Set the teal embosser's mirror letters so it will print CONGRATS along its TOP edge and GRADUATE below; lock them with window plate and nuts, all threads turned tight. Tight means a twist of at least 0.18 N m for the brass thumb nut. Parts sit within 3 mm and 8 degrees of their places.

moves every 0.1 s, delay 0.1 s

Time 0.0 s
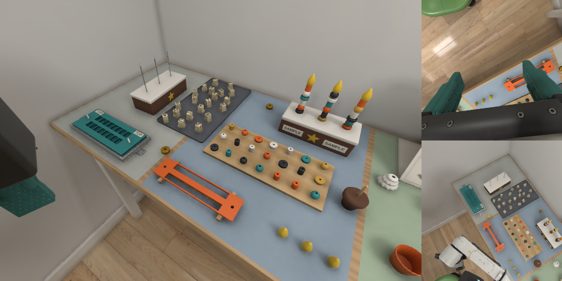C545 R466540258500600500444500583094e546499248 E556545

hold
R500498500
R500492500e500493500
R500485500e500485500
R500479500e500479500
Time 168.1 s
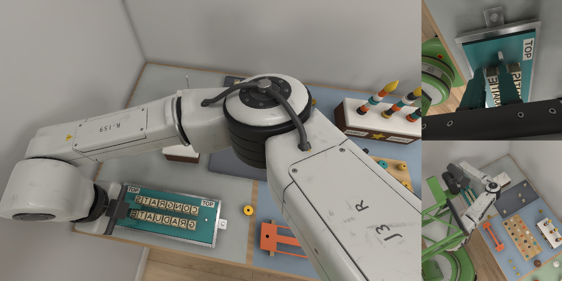C564 R450625261523597496518499598024e515549282 E511564

R524462505500501501540
R541468509500502501540
R554480512500502502540
R563491513500503502540
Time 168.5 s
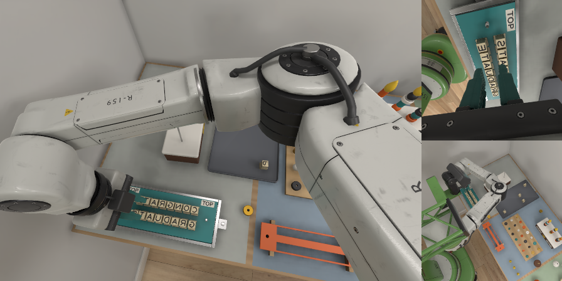C564 R463611264521598496519499598024e534542288 E511564

R564497514500503502540e572498498
R564500514500503502540e574498492
R564500514500503502540e573496486
R565500514500503502540e572494479
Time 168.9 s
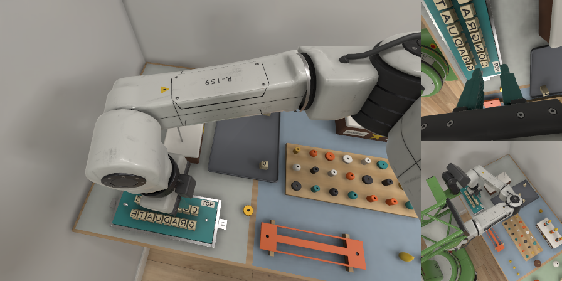C564 R490609270517599496524500597038e565541285 E511564

R564500515501504502538
R564500516501504502500
R564500515500504502500
R564499513501504503500
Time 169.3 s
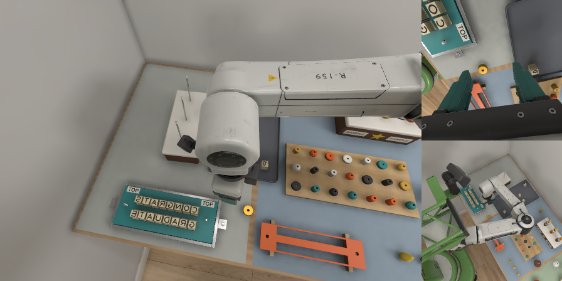C564 R518610277513599496529500596074e595537271 E511564

R564499509501503503500
R565500503501503502500e552490446
R565500498501504502500e547492441
R565500492501504503500
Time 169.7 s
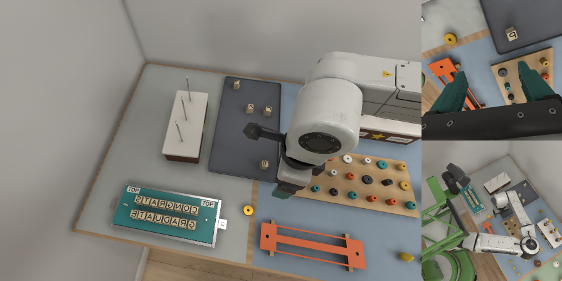C564 R545610279509600497534500594080e617532248 E511564

R564500487501503503500
R562500480501503502500
R560499475501504502500
R559499471501503502500
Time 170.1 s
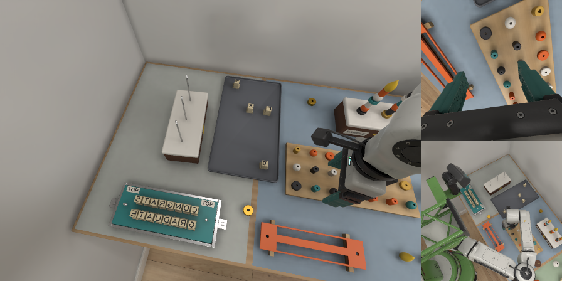C564 R572609273505600498538500592080e630526218 E511564

R557500469501503502500e510491427
R554500467501503502500e504492430
R550500467e499492438
R541500472500501501500
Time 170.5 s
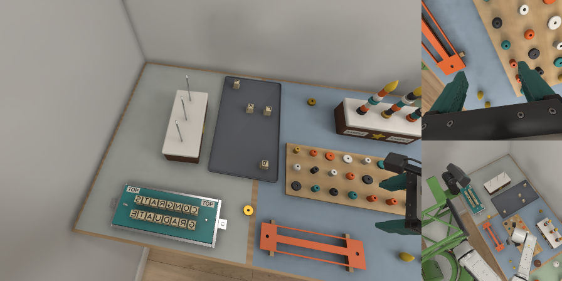C564 R596609259501600500542500591080e633522188 E511564

R532500477500501501500
R522500484
R514499490500501500500
R507500495
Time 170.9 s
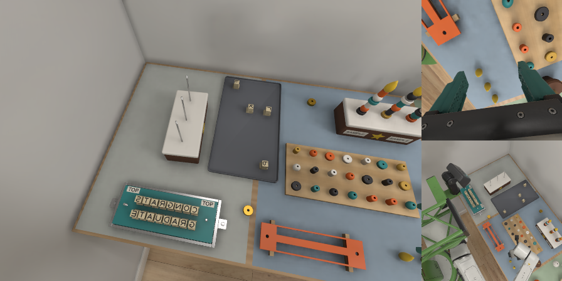C564 R609610251500600500543500590080e631521176 E511564

hold
hold
hold
hold
B499500501
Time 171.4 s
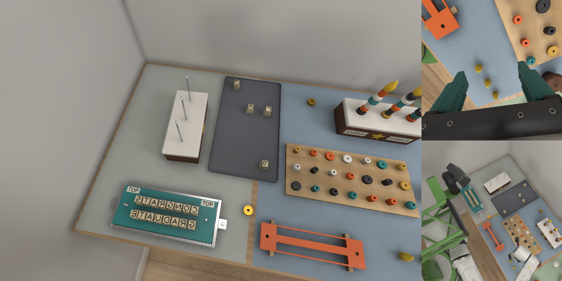C564 R610610250500600500544500590080e631521176 E511564

B493503510
B483508527
B472512542
B465515553
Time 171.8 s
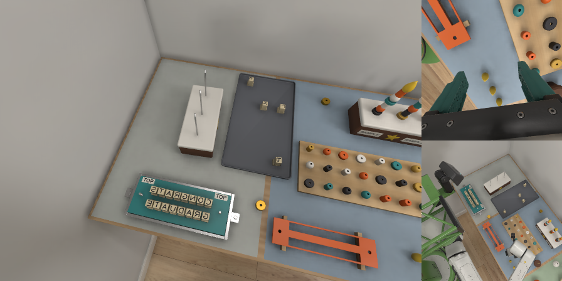C564 R610610250500600500544500590080e631521176 E511564

B462516558
B463516557
B468514549
B477510534
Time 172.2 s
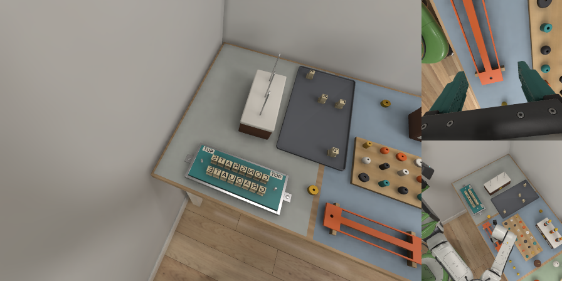C564 R610610250500600500544500590080e631521176 E511564

B489505517
hold
hold
hold
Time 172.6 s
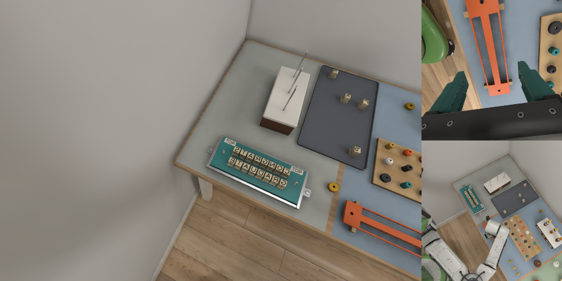C564 R610610250500600500544500590080e631521176 E511564

hold
hold
R496509502 B500500500
R491519505
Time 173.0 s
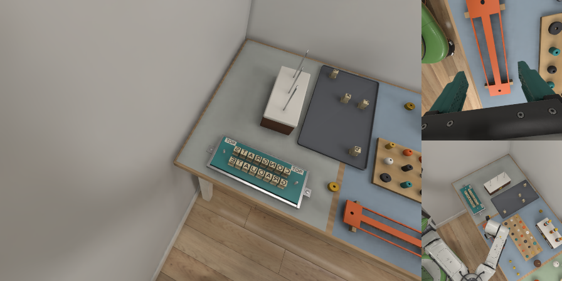C564 R609611250500600500544500590080e631522177 E511564

R488526507
R487527507
R489522505
R492515504
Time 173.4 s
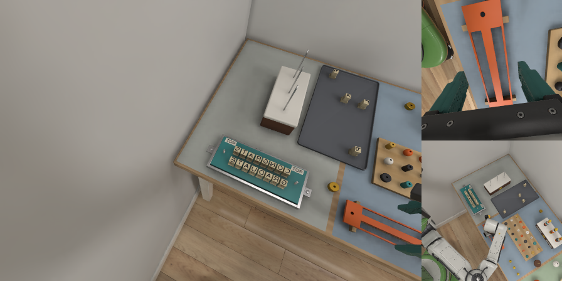C564 R604622253500600500544500590080e632529183 E511564

R497508502
hold
hold
hold
R500508500500500500490
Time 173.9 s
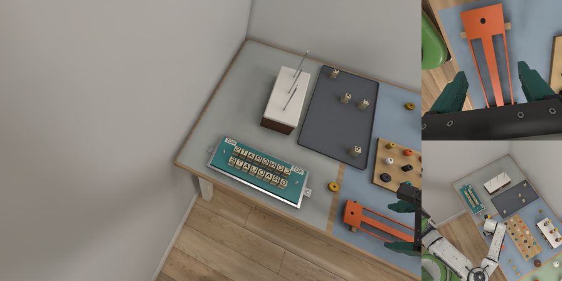C564 R603624253500600500544500590080e632531184 E511564

R500516501
R499518501
R499513500
R500507500
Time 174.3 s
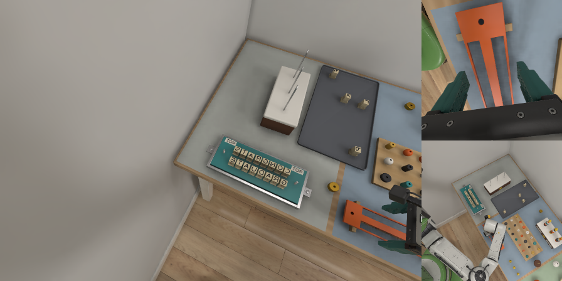C564 R603630254500600500544500590070e631535185 E511564

R500502500
hold
R500500500500500500478
hold
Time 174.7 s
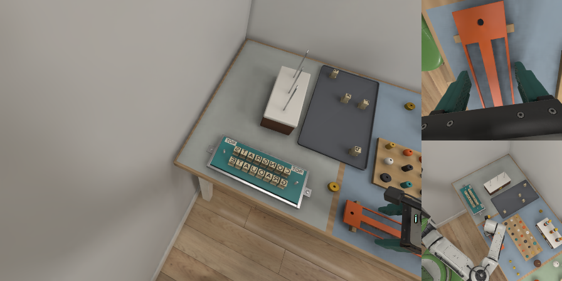C564 R603631254500600500544500590066e631536185 E511564

hold
hold
hold
hold
R500488500
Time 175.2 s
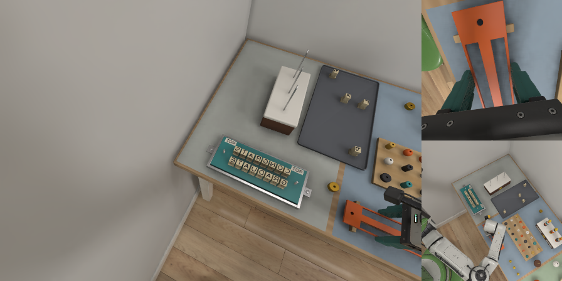C564 R603631254500600500544500590058e631536185 E511564

R499475501e501487496
R495463504
R488460509
R475470519
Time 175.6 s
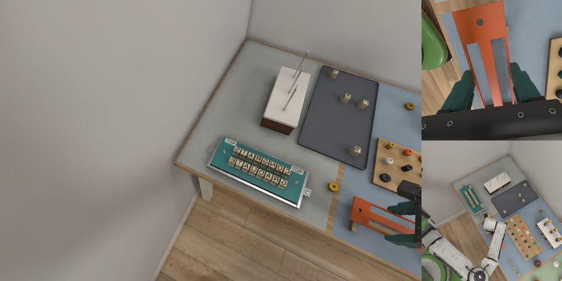C564 R601618256500600500544500590058e632528186 E511564

R463484529
R452494534
R446498534
R442499532e489518565
